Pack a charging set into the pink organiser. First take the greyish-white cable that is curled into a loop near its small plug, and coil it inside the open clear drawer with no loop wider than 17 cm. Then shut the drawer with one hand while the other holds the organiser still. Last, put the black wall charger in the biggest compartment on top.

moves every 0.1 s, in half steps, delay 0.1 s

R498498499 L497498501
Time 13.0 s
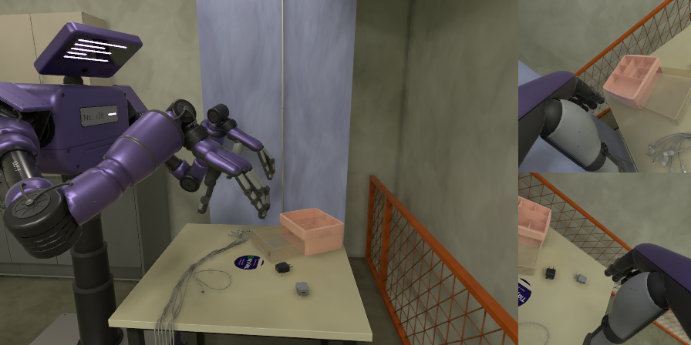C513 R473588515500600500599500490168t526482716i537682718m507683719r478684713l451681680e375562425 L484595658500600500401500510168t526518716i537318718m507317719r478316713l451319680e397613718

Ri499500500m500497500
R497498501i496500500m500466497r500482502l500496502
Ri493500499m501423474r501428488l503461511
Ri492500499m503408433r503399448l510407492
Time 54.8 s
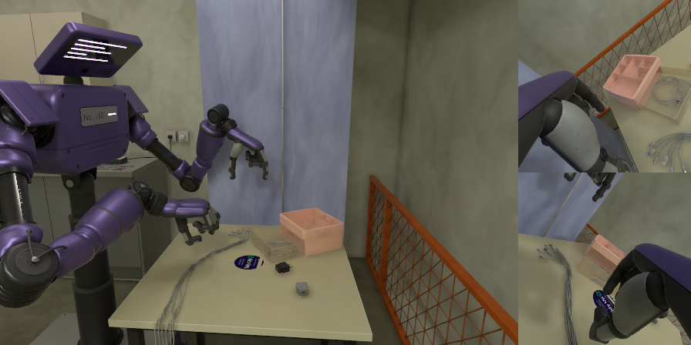C513 R440640574534593515585463536015t529553696i530612698m511576629r482571616l463568604e354597432 L484595658500600500401500510089t527499718i527344719m511424630r483430616l463432605e396613718

Lt500488500i500505500
Lt500489500i500505500
Lt499500500
Lt500493500i500512499m500500497r500499497l501499497
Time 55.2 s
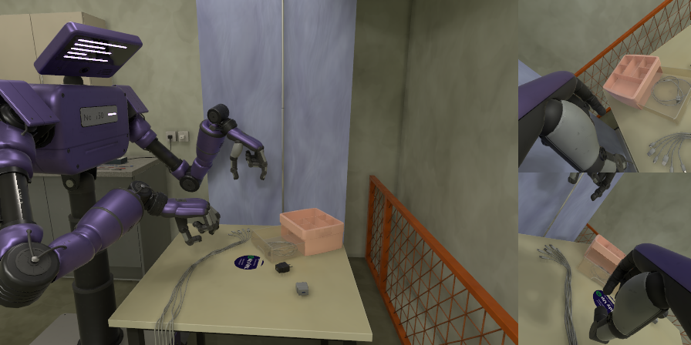C513 R440640574534593515585463536015t529553696i530612698m511576629r482571616l463568604e354597432 L484595658500600500401500510068t527483718i527355719m511424630r483430616l463432605e396613718

Lt500496500i500502500m501500500r500499500l501500500
Lm500500501r500500501l500500501
Lt500499500
hold
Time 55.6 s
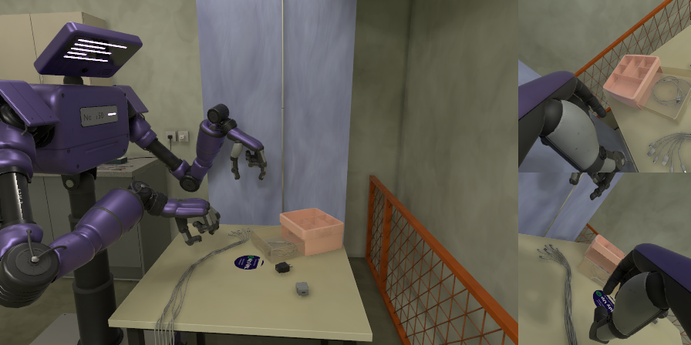C513 R440640574534593515585463536015t529553696i530612698m511576629r482571616l463568604e354597432 L483595658500600500401500510060t526479718i527360719m511424629r483430616l463432604e396613718

hold
hold
hold
hold
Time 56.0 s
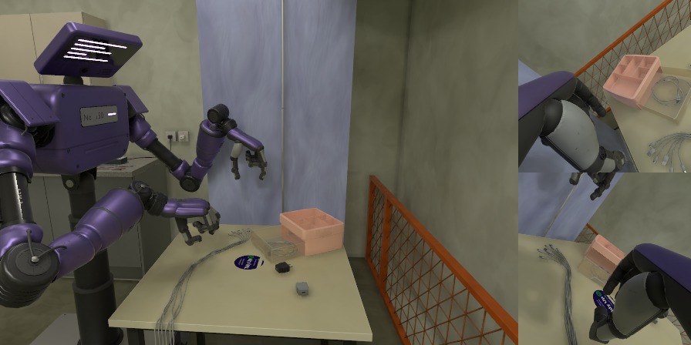C513 R440640574534593515585463536015t529553696i530612698m511576629r482571616l463568604e354597432 L483595658500600500401500510061t527478718i527359719m511424630r483430616l462432605e396613718

L496496501
hold
hold
hold
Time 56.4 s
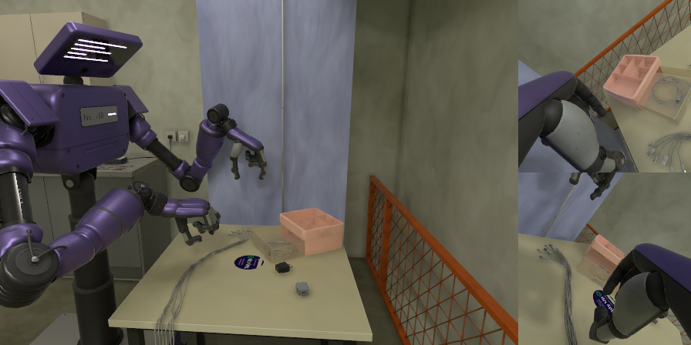C513 R440640574534593515585463536015t529553696i530612698m511576629r482571616l463568604e354597432 L483595658500600500401500510061t527478718i527359719m511424630r483430616l462432605e396613718

Rt502501500i500502501m500500501
Rt531510504i499517509m500496513r500500503
Rt567545493i498568510m497526564r499501536l500499517
Rt577576470i508607491m494609587r493556588l491521559
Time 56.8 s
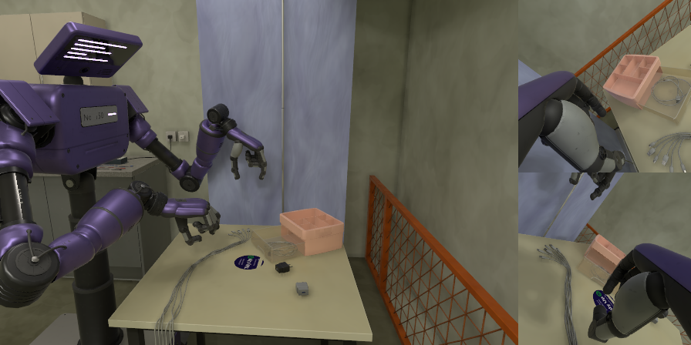C513 R440640574534593515585463536015t532554696i530614699m511576631r482571616l463568604e354597432 L483595658500600500401500510061t527478718i527359719m511424630r483430616l462432605e396613718

Rt548593445i515605465m497683531r487649571l474587573
Rt507583437i514554471m501646484r489674506l465637526
Rt481550462i509518486m503567467 L496498499
R496498501498500499500t486519486i505511489m501517485l493548475
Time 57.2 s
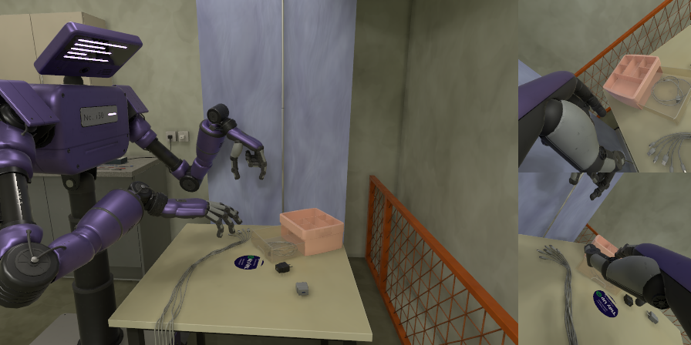C513 R441640574535593516585462536058t620660643i542740680m507747698r470714701l435658683e353598432 L483595658500600500401500510061t527478718i527359719m511424630r483430616l462432605e396613718

Rt487505501m500511490r500508491l501514487
Rt493503500m500508492l501510490 L501500498
R500504500 L508502495500498500500
R500512500t499501500m500501498 L522508487500494500500
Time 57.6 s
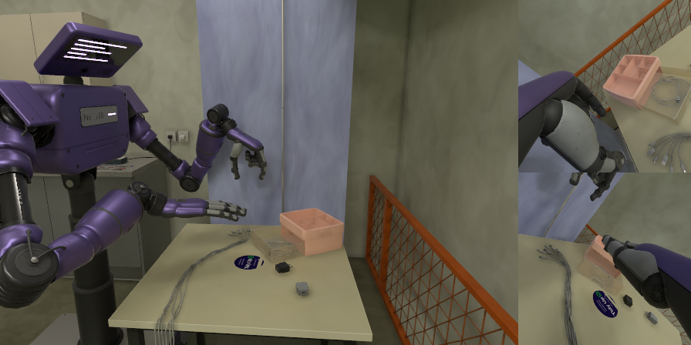C513 R440640574535592515585462536052t600680630i546751670m508766681r470752672l429710654e353598432 L483595658500600500401500510061t527478718i527359719m511424630r483430616l462432605e396613718

R499524502 L539514476500492500500
R501532503 L555522465501488498500
R504538501 L569528457501486498500
R502542501t501500500e498506506 L577532451499484496500
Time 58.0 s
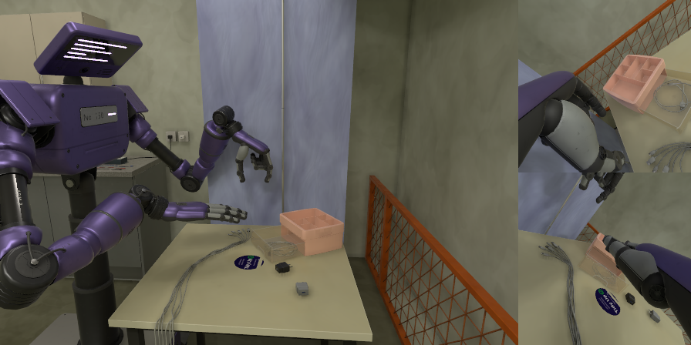C513 R441645575535593515585462536052t598682630i546751669m508768678r470753670l430715649e352599433 L492599653499600500400499504061t526478718i527359719m511424630r483430616l462432605e400611713

R502544501 L580532450499484496500e525482460
R502544501t499500500 L578532449500482494500e533468480
R501544503500500500500t495502500 L580530450499482491500e534464487
R501544503 L579532452497484490500e536464488
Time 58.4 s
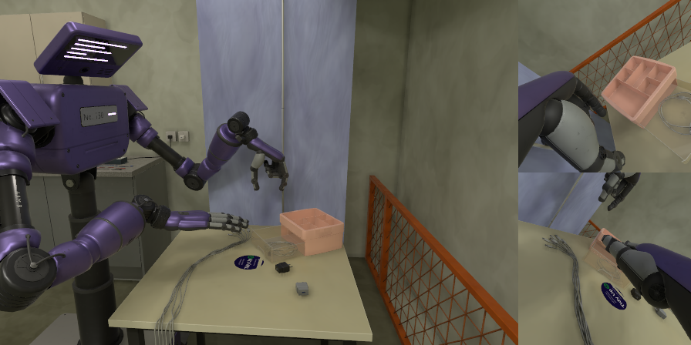C513 R442655575535593515585462536053t600681630i546751669m508768678r470753670l430715649e350602434 L509607642496600501400496491061t526478718i527359719m511424630r483430616l462432605e408605704

R504544501t498501500 L579532452497484490500e539454493
R502544501t501499500 L579532452497484490500e546440497
R502542501t502499500 L579528452495484490500e549430494
R502544501 L578530454495484490500e541442470
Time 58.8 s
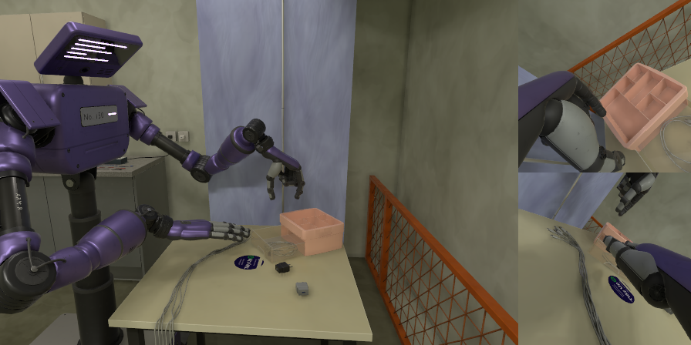C513 R443664575534593514586463536051t597682630i546751669m508768678r469753670l430715649e348605436 L525614633496600502402496480061t526478718i527359719m511424630r483430616l462432605e418592701

R503544503t501500500 L580530455493484489500e528460440
R504542501t499500500 L576532455493484489500e519470424
R502536501 L563532461496486488500
R500530500499500497500 L547532470498490487500
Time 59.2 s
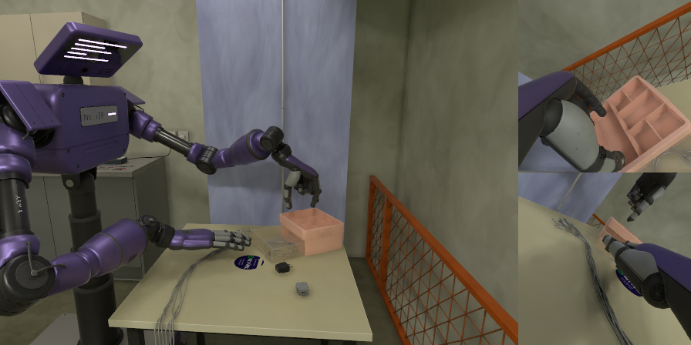C513 R444675576534593514586463536052t598682630i546751669m508768678r470753670l430715649e345608438 L546622621495600501406495466061t526478718i527359719m511424630r483430616l462432605e427579688

R499520502 L528534482498494487500
R499510502 L513538492
L503542497
L498542499
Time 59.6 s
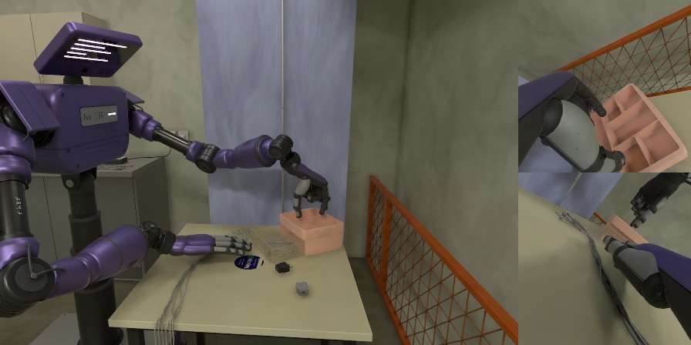C513 R445680576535593514585463537052t597682630i546751669m508768678r470753670l430715649e344610439 L554630616497600501408497461061t526478718i527359719m511424630r483430616l462432605e428577679

L496536501
L497526503
L495518502
L496510501
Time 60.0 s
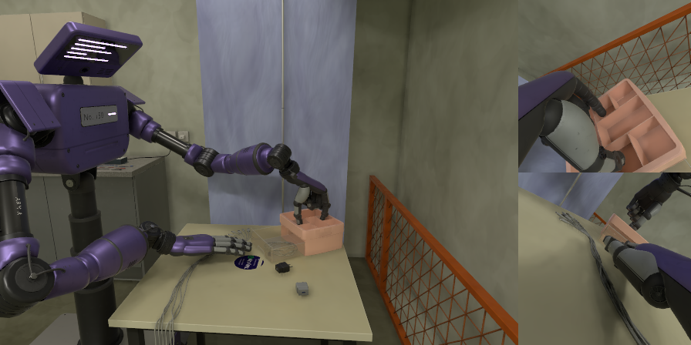C513 R445680576535593514585462537052t597682630i546751669m508768678r470753670l430715649e344610439 L554638616500600500408500461061t526478718i527359719m511424630r483430616l462432605e425582680

L498502499
hold
hold
Lt500498500i500502500
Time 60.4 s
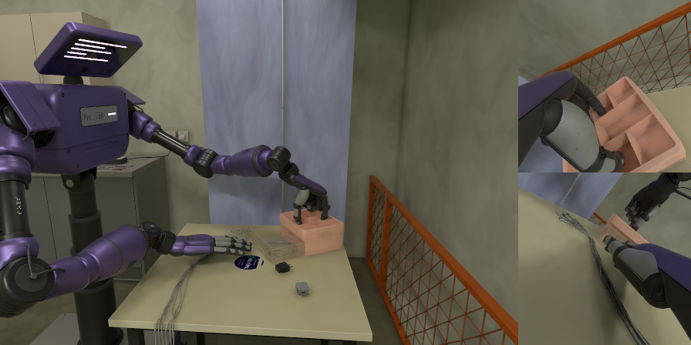C513 R445680576535593514585463537052t597682630i546751669m508768678r470753670l430715649e344610439 L554640616500600500408500461061t526478718i527359719m511424630r483430616l462432605e425583680

Lt500495500i500505500
Lt500495500
Lt500495500i500505500
Lt500496500i500505500
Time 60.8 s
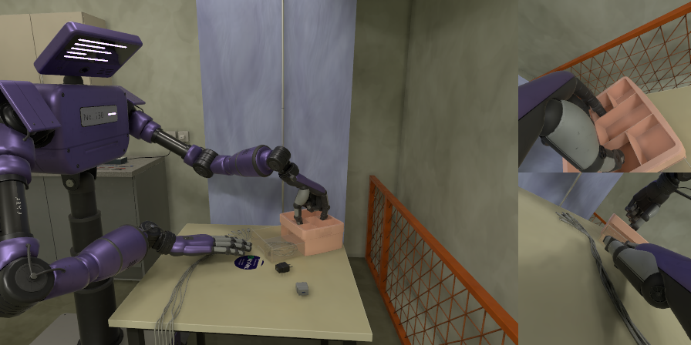C513 R445680576535593514585463537052t597682630i546751669m508768678r470753670l430715649e344610439 L554640616500600500408500461055t527474718i527363719m511424630r483430616l462432605e425583680

Lt500496500i500505500
Lt500496500i500505500
Lt499496500i499505500
Lt499496500i499505500
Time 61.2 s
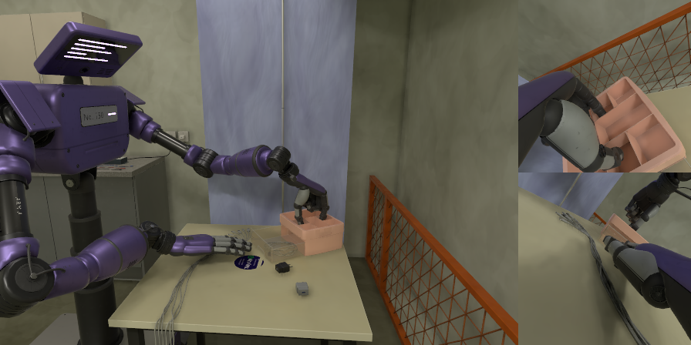C513 R445680576535593514585463537052t597682630i546751669m508768678r470753670l430715649e344610439 L554640616500600500408500461047t527469718i527369719m511424630r483430616l462432605e425583680

Lt500496500i500505500
Lt500495500i500505500
Lt500494500i500505500
Lt500493500i500501500
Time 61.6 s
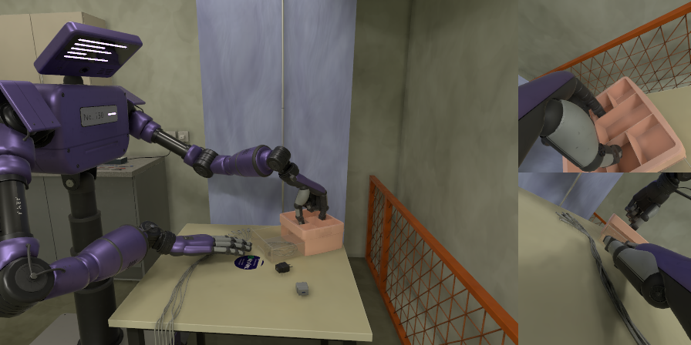C513 R445680576535593514585463537052t597682630i546751669m508768678r470753670l430715649e344610439 L554640616500600500408500461040t526465718i527373720m511424630r483430616l462432605e425583680

Lt500495499i500504499r500500499l501500499
Lt501491498i501509498m500500496r500499495l501499496
Lt501487497i501515497m500501494r500500495l501499495
Lt501486498m500501494r500500495l501499496
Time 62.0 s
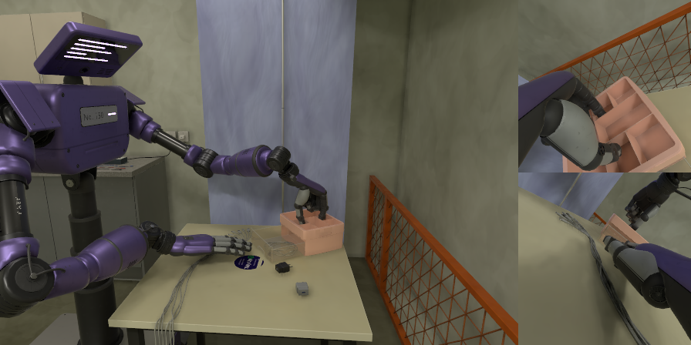C513 R445680576535593514585463537052t597682630i546751669m508768678r470753670l430715649e344610439 L554640616500600500408500461036t526461718i527374719m511424629r483430614l463431603e425583680

Lt501486498i501515498m500500494r500500495l501499496
Lm500500494r500499495l501499496
Lm500500495r500499495l501499496
Lm500500495r499499495l500499496
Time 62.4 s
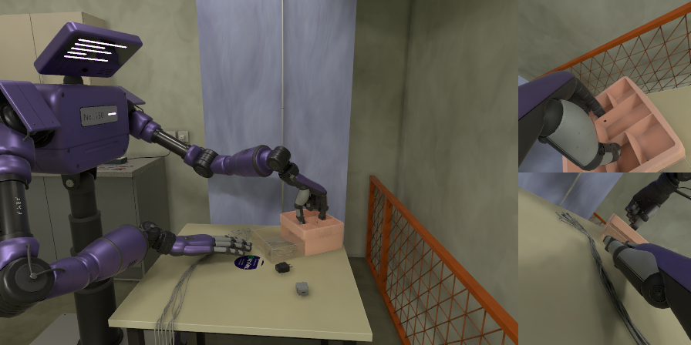C513 R445680576535593514585463537052t597682630i546751669m508768678r470753670l430715649e344610439 L554640616500600500408500461035t526461718i526375720m511424620r483429607l463430597e425583680

Lm500500495r499499495l500499496
R503500503 Lm500499495r499499495l500499496
R512498507
R526498511 Li502514497m500498497r500498497l500499498
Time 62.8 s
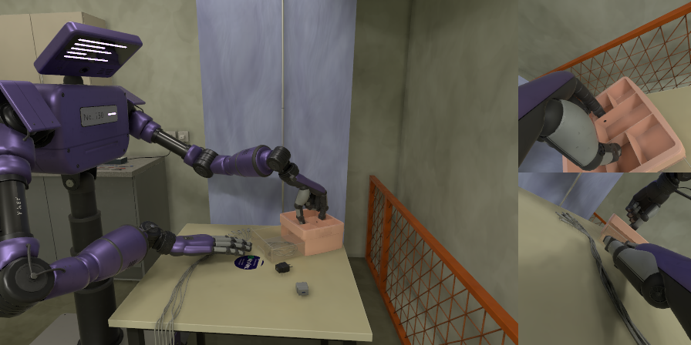C513 R445680576535593514585462537052t597682630i546751669m508768678r470753670l430715649e344610440 L554640616500600500408500461035t526461718i526376720m511424613r483429601l462428591e425583680

R539498516
R548496521e551496529 Lm500498498r500497499
R551496523e552494532
R553496523m500500501e547496534 Lr499498499
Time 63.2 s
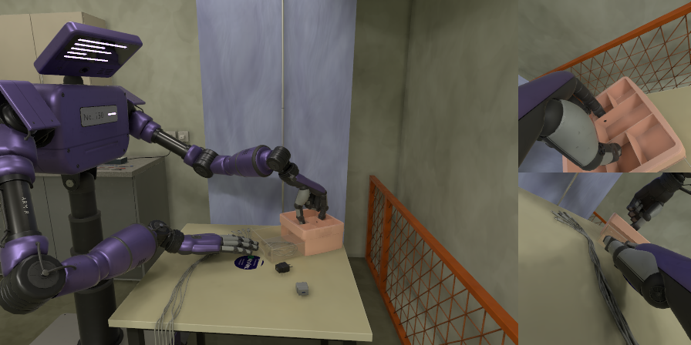C513 R452680579534593514585463537052t597682630i546751669m508768678r470753670l430715649e350610444 L554640616500600500408500461036t526461718i526376719m511422610r483427599l462427590e425583680

R551496523503500499500e543498535
R551496523e541498534
R551496523
R551494523m500500499
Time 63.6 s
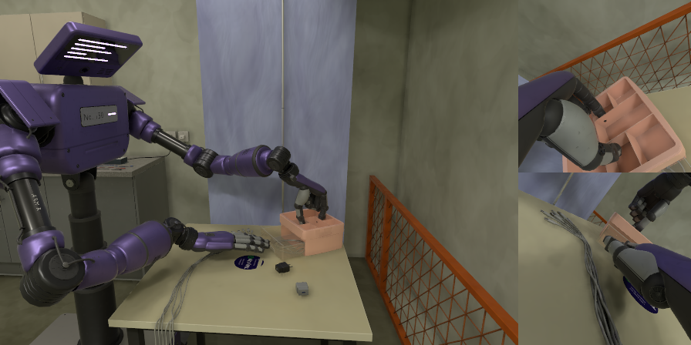C513 R465680585533593514586464537052t597682630i546751669m508768679r470753670l430715649e359609451 L554640616500600500408500461037t526461718i526376719m511421610r482425598l461427589e425583680

R551496523
R552496521m500501499
R549496522e540494538
R542494519
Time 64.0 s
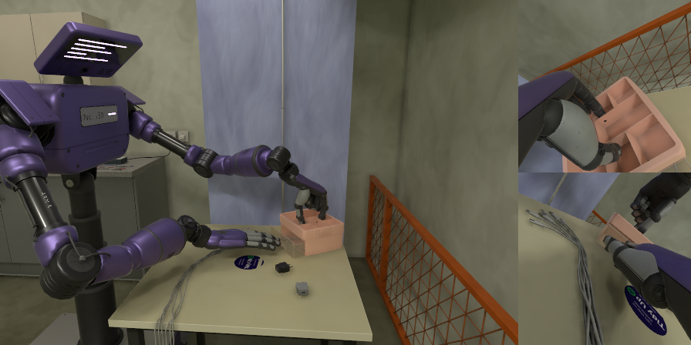C513 R477680590533593514586464537052t597682630i546751669m508768678r470753670l430715649e367609458 L554640616500600500408500461037t526461718i526376719m511421610r482425598l461427589e425583680

R534494517
R526496510
R517496506
R511498504
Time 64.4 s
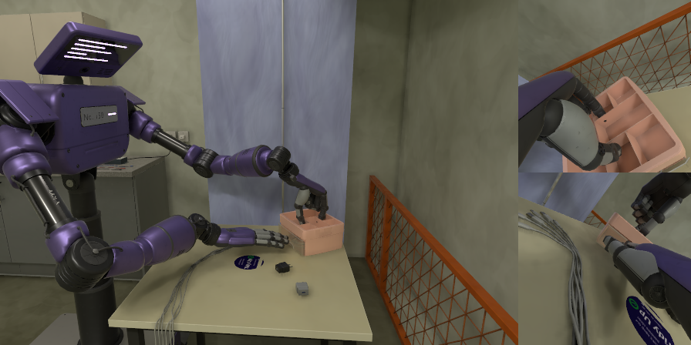C513 R485680593533593514586464537052t597682630i546751669m508769678r470753670l430715649e373607463 L554640616500600500408500461037t526461718i527376719m511421610r482425598l461427589e425583680

R507498505
R505500504
R505500504
hold
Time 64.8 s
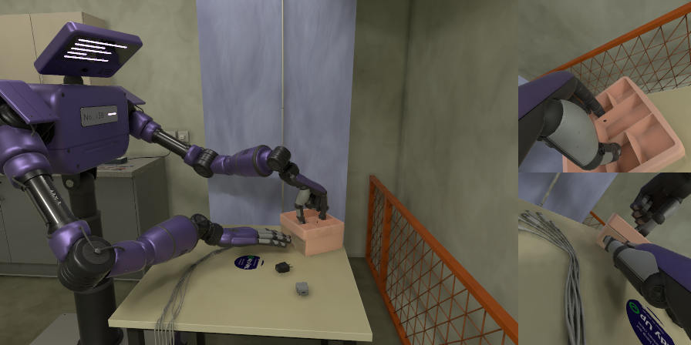C513 R488680594535593515585462536052t597682630i546751669m508768680r470753670l430715649e373608464 L554640616500600500408500461036t526460718i526375719m511421610r482425598l461427589e425583680

hold
Rm499502497 Lt501488498i502514498
R494494498 Lt500494499i500507499
R485490495 Lt500501500i499500500l500500501
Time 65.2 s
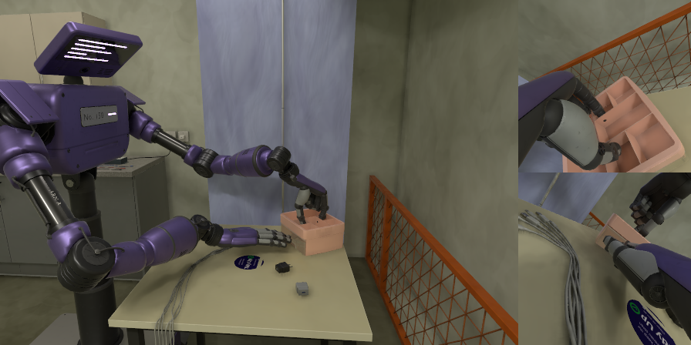C513 R488680595535592515585462536051t597682630i546751669m508767680r470753670l430715649e372608465 L554640616500600500408500461036t526460718i527374720m511421610r482425598l461427589e425583680

R470486489 Lt500502500i500498500l500500501
R456484482499500502500m500500501e494492476 Lt500502500i500497500l501500500
R444480471499502502500e487490466 Lt500503500i500496500l501500500
R439478463e481488459 Lt500509500i500492500m500502506r500503504l501502503
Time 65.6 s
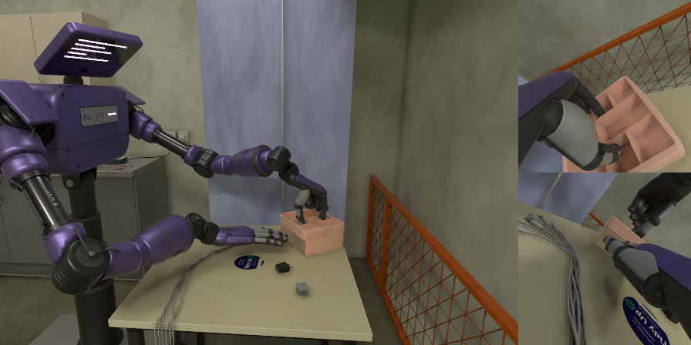C513 R483677592535592515585462536052t597682630i546751669m507769677r470753670l430715649e370608460 L554640616500600500408500461040t526462718i526372720m511421610r482425598l461427590e425583680

R439476452499502504500e477486453 Lt500511500i500492500m500503512r501505506l501501505
R441472440499504504500e476482449 L498490499t500508500i500495500m500503513r500503510l502503509
R442472432498508506500e475476446 L497478501m500500511r500501507l501501506
R444472426496508505500e473472446 L496462501t500494500i500505500m500500509r500500510l501503509
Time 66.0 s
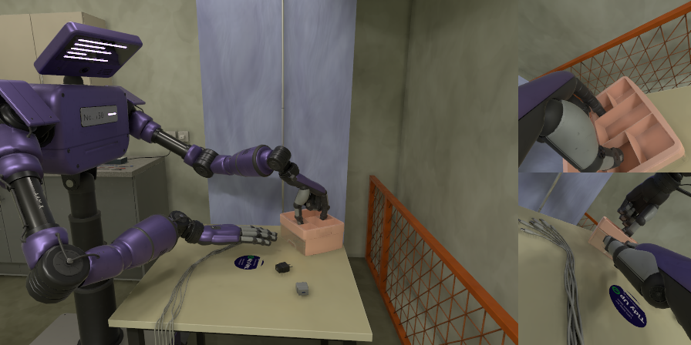C513 R470671581536592515586461533052t597682630i546751669m507769678r470753670l430715649e361607448 L554640616500600500408500461053t526473718i526363720m511424621r483430605l462429596e425582680

R446468425496508505500e474468444 L496442501i500506500
R444472425495508507500 L496434499500502500500i500506500r500500505l501501504
R445472423495508507500 L493440489499508502500t501497499i501504499m500499500r500500501l501500500
R445470423495508507500 L488454481501516503500t500499500i500502500r500500501l501500500e516468491
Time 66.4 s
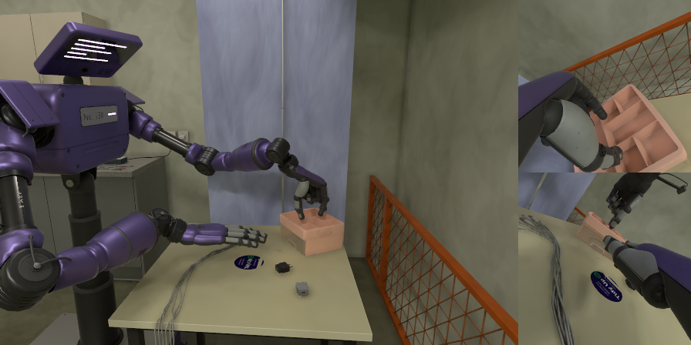C513 R458664565536592512589462527052t597682630i546751669m507769678r470753670l430715649e350602434 L554629616501600500408501462045t526467718i526368720m511424630r483430615l463432604e426580681

R445470423495508507500e472458447 L485472471502526501500
R444470425496510505500e472454449 L481490465500536500500
R445470423496510505500 L476504460497542501500m500500501
R444470425495508507500 L473508456497542501500
